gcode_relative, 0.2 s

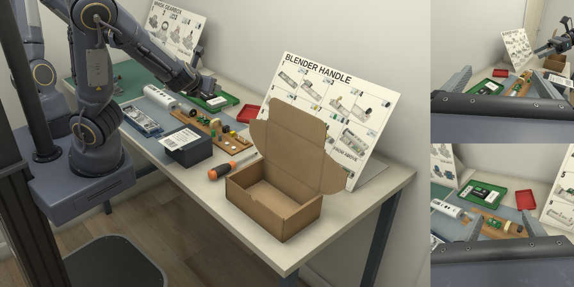R 437 -224 202, 77 38 -52, 40 -91 -6, 72. L 457 124 263, 47 -88 -7, -88 -47 -6, 110. Base. Camera -339 -1097 766, 56 61 -56, 72 -69 -3

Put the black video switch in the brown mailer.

T1 G91 G1 X28.2 Y30.2 Z-14.9 A-3.1 B1.9 C7.7 S72.0
T2 G91 G1 X0.5 Y-0.3 Z-0.2
